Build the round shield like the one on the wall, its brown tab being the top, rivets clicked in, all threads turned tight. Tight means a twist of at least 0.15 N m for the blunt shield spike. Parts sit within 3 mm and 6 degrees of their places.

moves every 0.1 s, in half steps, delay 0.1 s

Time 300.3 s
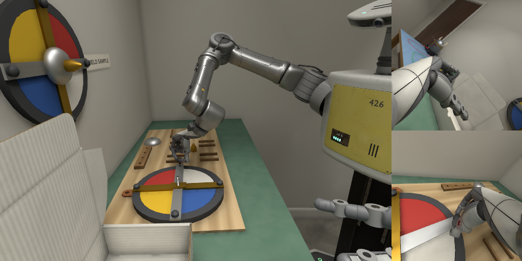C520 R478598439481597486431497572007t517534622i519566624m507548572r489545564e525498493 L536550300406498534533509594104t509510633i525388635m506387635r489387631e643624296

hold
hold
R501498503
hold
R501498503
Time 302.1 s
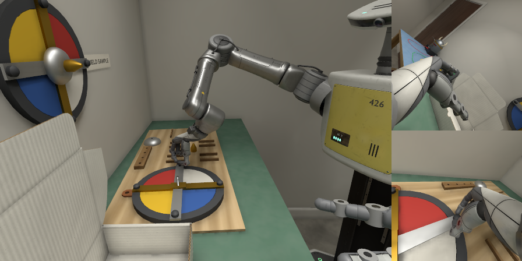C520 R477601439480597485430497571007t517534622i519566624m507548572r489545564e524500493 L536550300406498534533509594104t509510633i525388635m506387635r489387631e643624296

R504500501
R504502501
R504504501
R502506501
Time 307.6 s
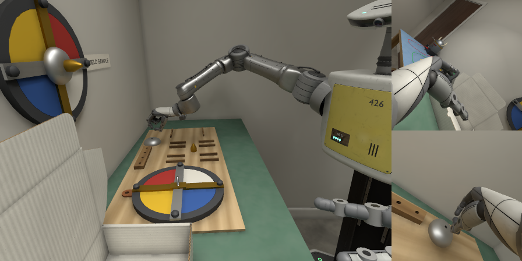C520 R442590511452587515413451509000t518540622i519562624m506547580r489543571e553510534 L536550300406498534533509594104t509510633i525388635m506387635r489387631e643624296

Rt494470513i500536512m499527545
Rt493459507i506537506m499550547
Rt495468501m501559530
Ri506511499
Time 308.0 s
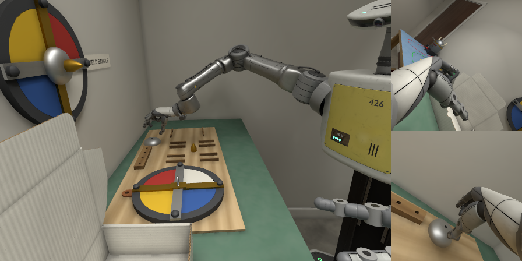C520 R442590511452587515413451509072t511504636i522603637m505582632r489543571e553510534 L536550300406498534533509594104t509510633i525388635m506387635r489387631e643624296

Rt499491498i503507498
Rm501507499
R502498501
R497502501499500491500
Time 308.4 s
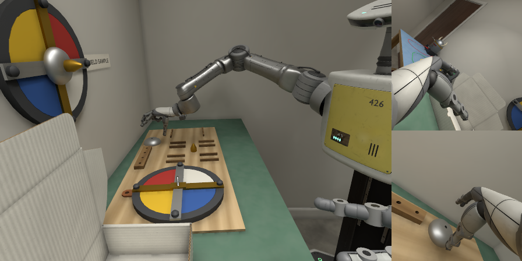C520 R442590511452587515413451509103t509490633i526609636m507612635r489543571e553510534 L536550300406498534533509594104t509510633i525388635m506387635r489387631e643624296

R493508502496500482500
R489514502492500474500
R488518504490500467500e469492472
R485518505489500464500e466498471
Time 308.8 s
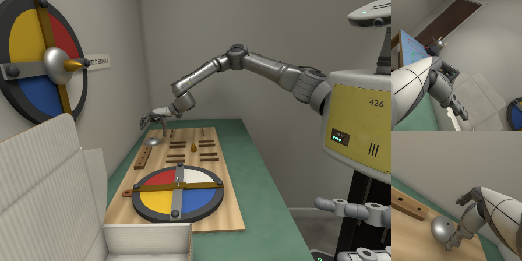C520 R440593512465593512407464511103t509490633i526609636m507613635r489543571e550508531 L536550300406498534533509594104t509510633i525388635m506387635r489387631e643624296

R481516506487500464500e464516477
R479516505488500466500e465534484
R482516504488500466500e468550489
R489518502490500469500
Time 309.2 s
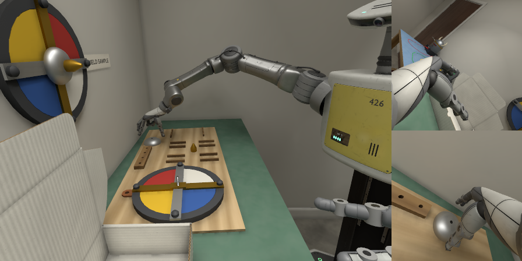C520 R437597513490599505401489513103t509490633i526609636m507613635r489543571e543511527 L536550300406498534533509594104t509510633i525388635m506387635r489387631e643624296

R494516500490500475500
R496524499493500485500
R497534501
R498536499
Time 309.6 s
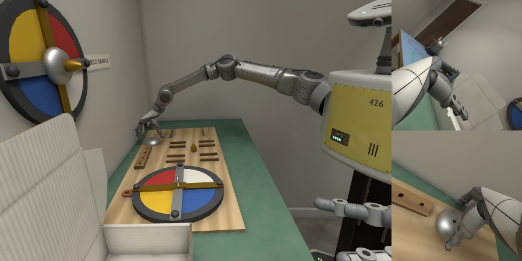C520 R435602514506600499401506513103t509490633i526609636m507613635r489543571e538519524 L536550300406498534533509594104t509510633i525388635m506387635r489387631e643624296

R498530499
R494516498
R489504500
hold
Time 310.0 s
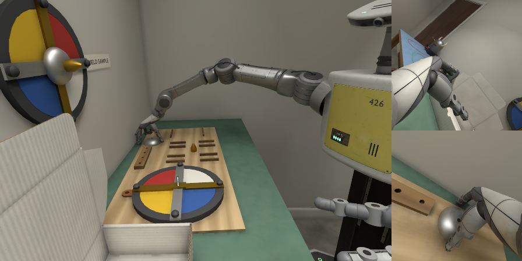C520 R434607514506600499401506513103t509489633i526609636m507612635r489543571e536523523 L536550300406498534533509594104t509510633i525388635m506387635r489387631e643624296

hold
hold
Rt500503501i500502499m500498500
Ri500498499m500494500
Ri500495500m500491501
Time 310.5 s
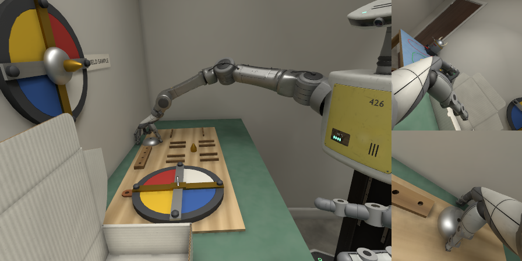C520 R433607514505600499401505513103t509489633i526609636m507612635r489543571e535524522 L536550300406498534533509594104t509510633i525388635m506387635r489387631e643624296

R503500499t500501500i500492499m500488500
Ri500491499m500487500
Ri500490500m500488500
Ri500490500m500489500
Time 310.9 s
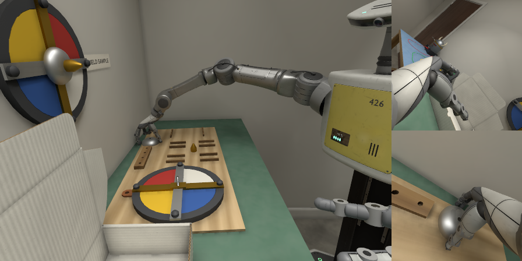C520 R433608514505600499401506513092t509491633i525600635m507600635r489543571e535524522 L536550300406498534533509594104t509510633i525388635m506387635r489387631e643624296

Ri500490500m500498500
Rt500506501i500501500m500499500
Rt500510502i500499500m500498500r500500498
Rt500514503i500497500m500495500r500500497
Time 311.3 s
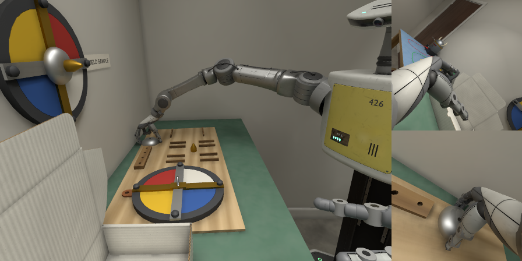C520 R433608514506600499401506513086t509491633i526593635m507596635r489543571e535524522 L536550300406498534533509594104t509510633i525388635m506387635r489387631e643624296

Rt500512502i499494500m500493500r500500497
Rt500511501i499493500m500492499r500500497
Rt499510501r500500497
Rt499510501r500500497
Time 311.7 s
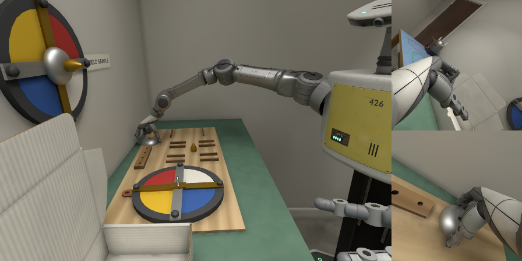C520 R433608514506600499401506513083t510495634i526594635m507596635r489544568e535524522 L536550300406498534533509594104t509510633i525388635m506387635r489387631e643624296

Rt499510502m500494500r500500497
Rt499510502r500501497
R504498499t499510502r500501497
R504490499t499510501r500501497
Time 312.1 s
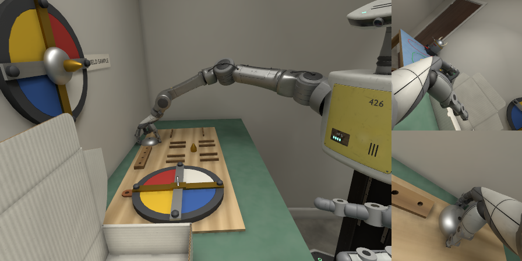C520 R433608514506600499401506513083t509495634i526594635m507595635r489544564e535524522 L536550300406498534533509594104t509510633i525388635m506387635r489387631e643624296

R504480499t499510501i500492500r500501498
R504474499500500500500t499509501
R503470499t499510501r500502499
R501468498t499511501i499494500
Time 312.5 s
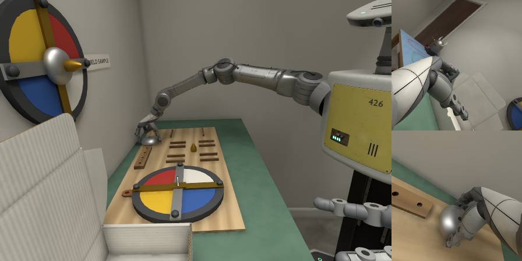C520 R433605514506600499401506513083t509495634i526593635m507594635r489545561e536523523 L536550300406498534533509594104t509510633i525388635m506387635r489387631e643624296

R503464499500502500500t499511501
R503452499500506500500t499511502
R504438495500508500500t499511502
R511426481500510500500t499511502
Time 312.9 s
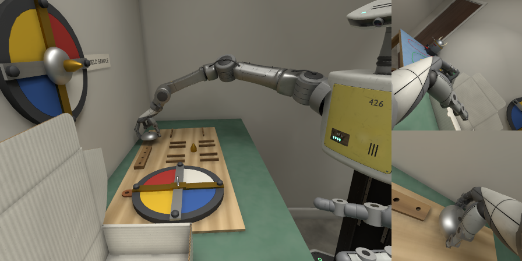C520 R433598514506600499401506515083t509494633i526593635m507594635r489547560e537520523 L536550300406498534533509594104t509510633i525388635m506387635r489387631e643624296

R518424462500512500500t499511501e508444488
R528442433502516501500t499511501
R537470411503518499500t498511501
R543490401501518498500t498511502
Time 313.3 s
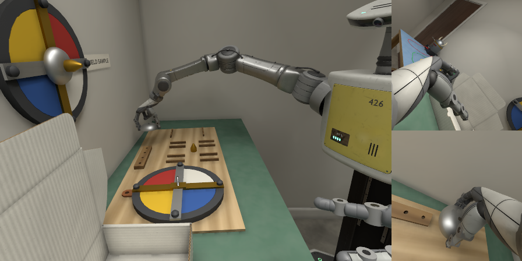C520 R436585507505600498403506524083t509494633i526593635m507594635r489547560e539509522 L536550300406498533533509594104t509510633i525388635m506387635r489387631e643624296

R545498397501516498500t498511502e488476475
R545498397501516498500t498511502
R543498396501514498500t498511501
R543496396501514498500t498511501
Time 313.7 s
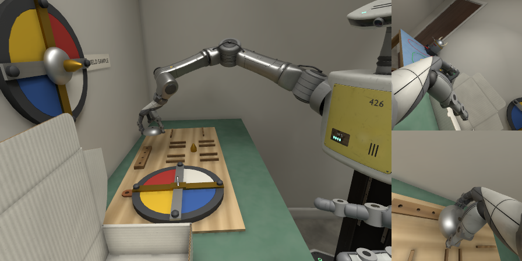C520 R444584486506600498407506535083t509494634i526593635m507594635r489547560e538502517 L536550300406498534533509594104t509510633i525388635m506387635r489387631e643624296

R545498397501514498500t498511501
R544498399501514498500t498511501
R542498398499514497500t498511502e469478436
R542498398499516497500t498511502
